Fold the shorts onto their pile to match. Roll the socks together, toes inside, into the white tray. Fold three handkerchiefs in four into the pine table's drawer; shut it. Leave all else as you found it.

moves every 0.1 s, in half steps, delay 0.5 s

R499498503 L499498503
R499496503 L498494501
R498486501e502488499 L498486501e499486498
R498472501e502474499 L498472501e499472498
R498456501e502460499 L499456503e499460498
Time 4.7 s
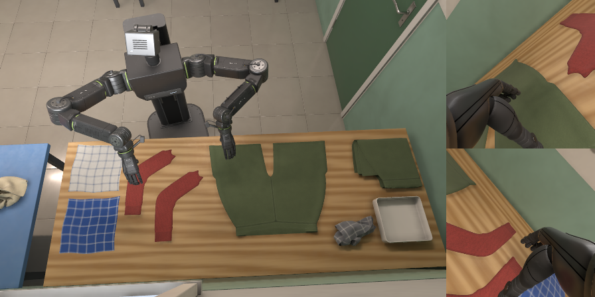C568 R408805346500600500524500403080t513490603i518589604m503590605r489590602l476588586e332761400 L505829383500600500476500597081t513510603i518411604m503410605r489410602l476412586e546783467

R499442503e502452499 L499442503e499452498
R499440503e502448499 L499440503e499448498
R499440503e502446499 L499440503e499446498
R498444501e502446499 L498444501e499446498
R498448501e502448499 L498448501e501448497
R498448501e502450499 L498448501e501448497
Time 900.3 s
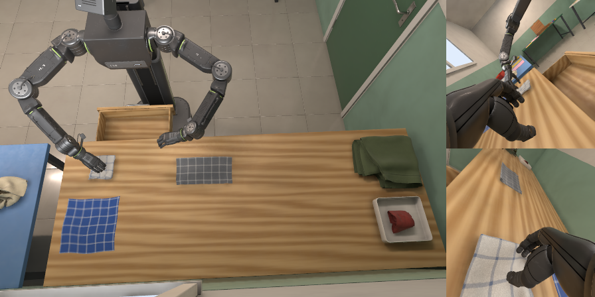C568 R344846370501600500589499455035t513516605i517563605m503564605r489564602l477566592e282769431 L433825392466594497594534507043t512489605i518433606m503433605r489432603l477431592e502770455

R500512507499458498500e527520483
R500514504498460501500
R499516503498472501500
R501518502
R499520503500494500500
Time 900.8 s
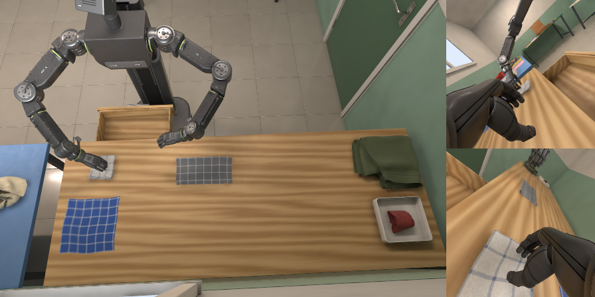C568 R345849372502600500598498482034t513516605i517563605m503563605r490563603l477565592e284776431 L433825392466594497594534507043t512489605i518433606m503433605r489432603l477431592e502770455

R499522503
R499520503500498500500
R499516503
hold
hold
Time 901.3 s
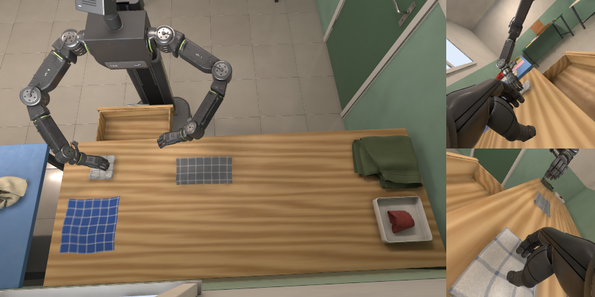C568 R345852372502600500600498501033t513516605i517562605m503563605r490563603l477565592e288778428 L433825392466594497594534507043t512489605i518433606m503433605r489432603l477431592e502770455

hold
hold
R499502503500504500500
R500502504500510500500
R499502506500516500500
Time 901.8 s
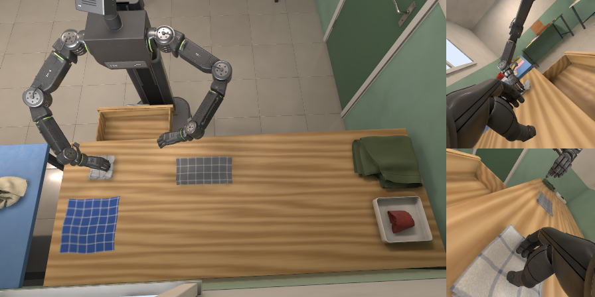C568 R345855372502600500600498502033t512516605i517562605m503563605r490563603l477565592e290780428 L433825392466594497594534507043t512489605i518433606m503433605r489432603l477431592e502770455

R500502507499520498500
R498502508499522498500
R499502510500522500500t502500500
R499502510502524499500t503500500
R499502510502526499500
R499502510501528497500t504499500e485486507
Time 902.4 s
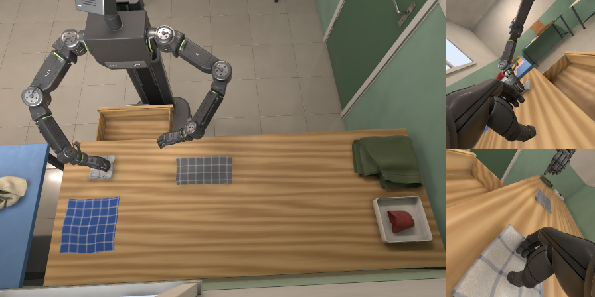C568 R345855372501600500600499496033t511516604i517562605m503563605r490563603l477565592e289780429 L433825392466594497594534507043t512489605i518433606m503433605r489432603l477431592e502770455

R499500510499528498500m500499500e485482507
R499500510499530498500i500501500
R499500510500530500500
R500500512500532500500
R500500512500530500500
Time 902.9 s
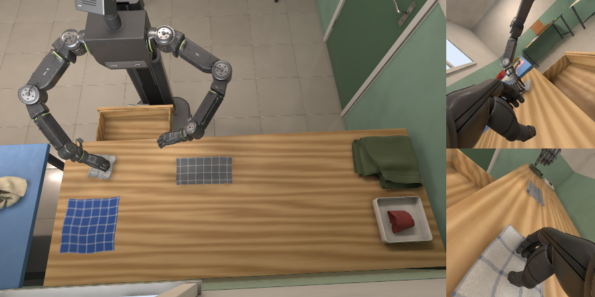C568 R345855373501600500598499479033t511517604i517562605m503563605r490563603l477565592e285779431 L433825392466594497594534507043t512489605i518433606m503433605r489432603l477431592e502770455

R500502512500532500500
R500502512500532500500t501499501
R498500513502532499500
R498500513501530497500e501478494
R499502514501530497500e491500508
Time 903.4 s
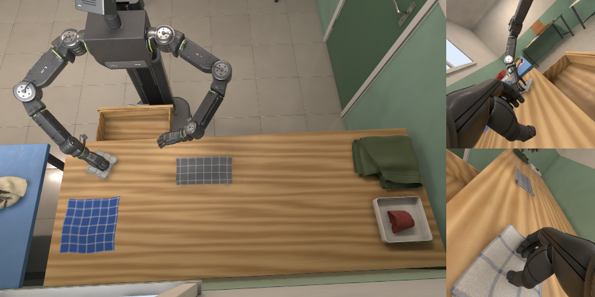C568 R345855375501600499591499459033t513516604i517563605m503562605r490563603l477565592e282774432 L433825392466594497594534507043t512489605i518433606m503433605r489432603l477431592e502770455

R501502513499528498500e486520516
R501502513500528500500
R500502512500528500500
R500502512500528500500t501498500
R498502513499526498500
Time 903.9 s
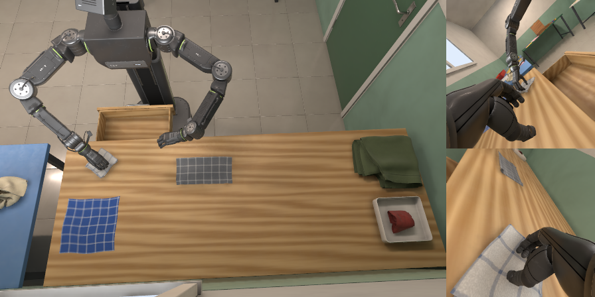C568 R344855377501600499579499439033t513517605i517563605m503562605r490563603l477565592e282767431 L433825392466594497594534507043t512489605i518433606m503433605r489432603l477431592e501770455

R498502513497526499500
R498500513497526499500
R498500513498528501500t502497500
R498500513500528500500
R499502514500528500500
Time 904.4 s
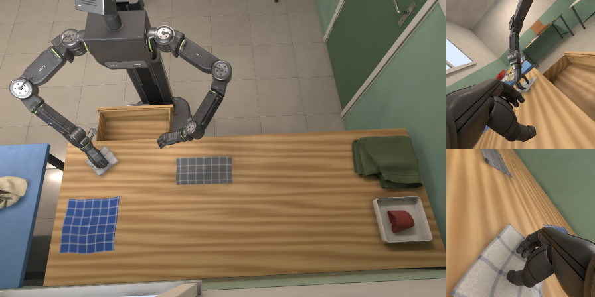C568 R345855379501600499566499425033t512517605i517563605m503562605r490563603l477565592e278772435 L433825392466594497594534507043t512489605i518433606m503433605r489432603l477431592e502770455

R501500516499528498500
R499500517499528498500
R499500517500530500500
R499500517500530500500t500499501
R500502519500530500500
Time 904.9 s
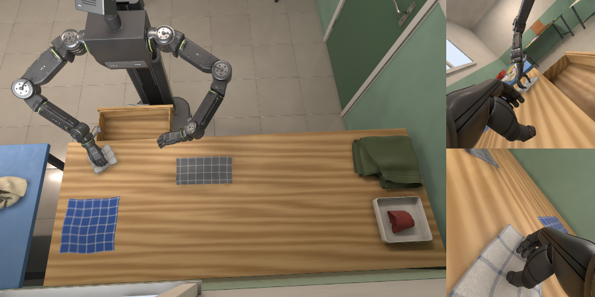C568 R344855381501600499550499413034t513516604i517563605m503562605r490563603l477565592e276777439 L433825392466594497594534507043t512489605i518433606m503433605r489432603l477431592e502770455

R500500519498532501500
R501502521498532501500t500499500
R500502523500524500500
R501502528500516500500e499506503
R499502533500510500500
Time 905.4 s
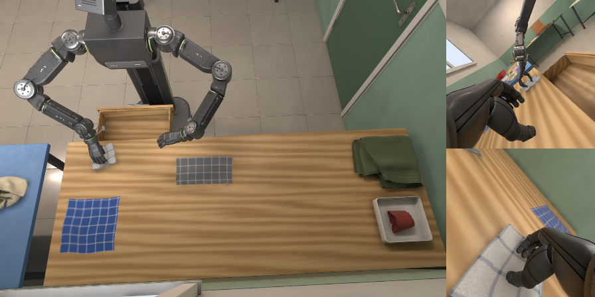C568 R344855385501600499529498404034t513516605i517563605m503562605r490563603l477565592e276782442 L433825392466594497594534507043t512489605i518433606m503433605r489432603l477431592e501770455

R497502537500510500500
R496502540500510500500
R497502542500508500500
R499500540500508500500t500497500
R500500538500506500500
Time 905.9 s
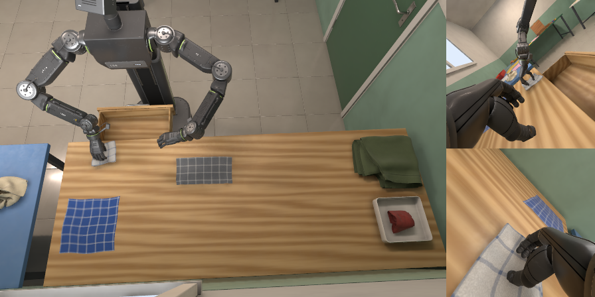C568 R345855389500600498513498401033t513517604i517563605m503562605r490563603l477565592e276785442 L433825392466594497594534507043t512489605i518433606m503433605r489432603l477431592e501770455

R498502532500506500500
R500502526500504500500
hold
hold
Rt499498501
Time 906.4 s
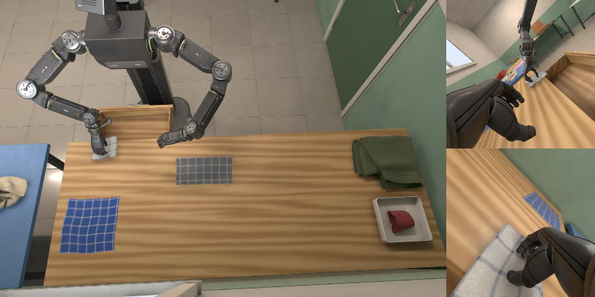C568 R344855397501600498506498400033t513516604i517563605m503562605r490563603l477565592e274786445 L433825392466594497594534507043t512489605i518433606m503433605r489432603l477431592e502770455

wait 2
R498494504t500497500m500501500
R498486504498500501500t500496500r500501500
R498478504
R498472504496500500500i500503500m500503500r500503500l500503500
R496470509488496500500
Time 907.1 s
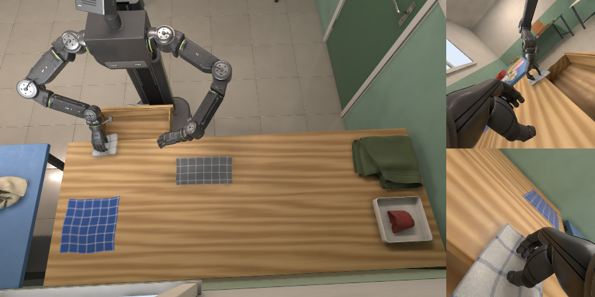C568 R344855400501600498504498400033t512517605i517563605m503562605r490563603l477565592e274787446 L433825392466594497594534507043t512489605i518433606m503433605r489432603l477431592e501770455

R496468517483490499500t500499500i500503500m500503500r500503500l500503500
R495468526477488498500t500497500i500504500m500504500r500504500l500503500e478486525
R495470534477486498500t500498500i500502500m500502500r500502500
R495478541475488497500t500496500i500504500m500504500r500504500l500504500
R494488548472488496500t500498500i500502500m500502500r500502500l500502500
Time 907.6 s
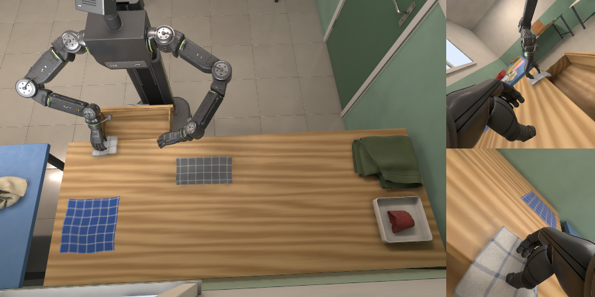C568 R344851401500600496505496400039t512513605i517565605m503565605r489565602l477567592e273786447 L433825392466594497594534507043t512489605i518433606m503433605r489432603l477431592e501770455

R494500563469490496500t500495500i500505500m500505500r500505500l500504500
R492508575465492493500t500498500i500502500m500502500r500502500l500502500
R491516585464492494500t500495500i500505500m500505500r500505500l500504499
R490520583461492494500t500497500i500502500m500502500r500502500
R494524567463494493500t501495500i500505500m500505500r500505500l500504499
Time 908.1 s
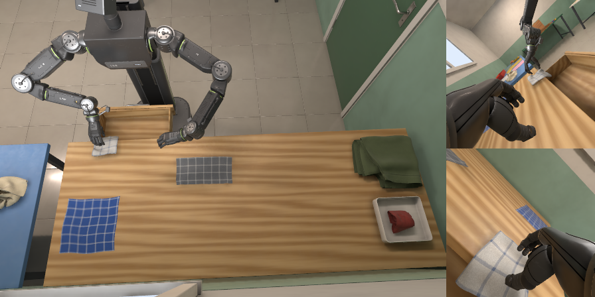C568 R343846406503598480513480403046t512510605i518569605m503569605r489569603l477571592e268783453 L433825392466594497594534507043t512489605i518433606m503433605r489432603l477431592e502770455

R497528544465496493500i500503500m500503500
R500536512471500495500t500496500i500504500m500504500r500504500l500503499e516546523
R503544486474504495500t500497500i500503500m500503500e524552516
R504544472479506496500e527554514
R504540472483506496500e526548512
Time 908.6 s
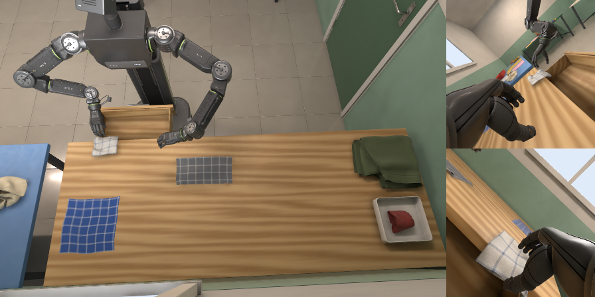C568 R341848421508590456517455412056t512505605i518574605m503574605r489574603l477576591e264787464 L433825392466594497594534507043t512489605i518433606m503433605r489432603l477431592e501770455

R502526480
R501512490
hold
R501500502
hold
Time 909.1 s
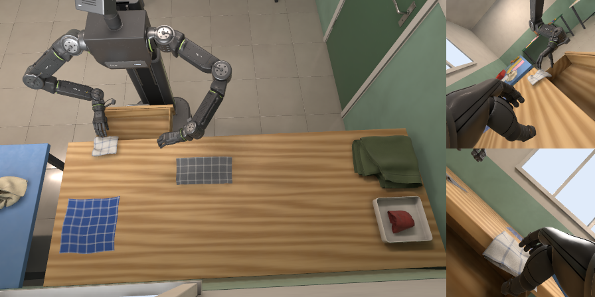C568 R342856419511578438514437423066t513500605i518579605m503578605r489578603l476579590e268798470 L433825392466594497594534507043t512489605i518433606m503433605r489432603l477431592e501770455

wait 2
R500504496496504500500t500499500i500501500m500501500r500502500l500501499
R500510488493506500500t500498500i500502500m500502500l500502499e513520506
R500514481490508499500e519528507
R500514477489510497500r500502500e521530508
R500512474490508499500e519526505
R499508472490508499500e517522504
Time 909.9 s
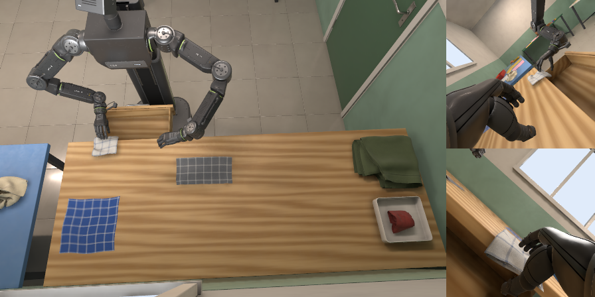C568 R342858418511577437513436424066t513500605i518579605m503579605r489578603l476579590e269800470 L433825392466594497594534507043t512489605i518433606m503433605r489432603l477431592e501770455

R501502471e513516502
R500498469e508510502
R499496472e506506501
R500494477t500501500i500499500m500499500r500499499l500501500e504504502
R499490484t500503500i500498500r500498499
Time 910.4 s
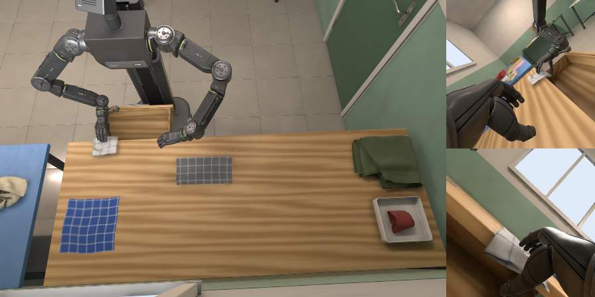C568 R342860413508572431508431428070t513498605i518581605m503580605r489581603l477580590e274806471 L433825392466594497594534507043t512489605i518433606m503433605r489432603l477431592e501770455

R499484491t500501500m500498500r500499500l500499501
R499478498503500501500m500499500r500495500l500496501
R500472500t500505500i500497500m500497500r500494500l500495502
R499474503504500500500t500503500i500496500m500496500r500496500l500499501
R500476504t500503500i500495500m500495500r500497500l499500500
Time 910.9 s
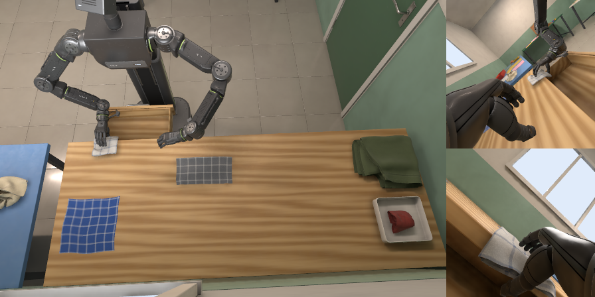C568 R342860407507571430506429430069t513499605i518580605m503580605r489581602l477580590e275807472 L433825392466594497594534507043t512489605i518433606m503433605r489432603l477431592e501770455

R499480506504500500500t500503500m500496500l500501500
R500482504t500504500m500499500r500495500l500497500
R500486504504500500500t500500499i500498500m500498500r500498500l500499500
R499488503503500501500t500501500i500500499m500499500r500498500
Rt500504500i500496500m500497500r500496500l500496500
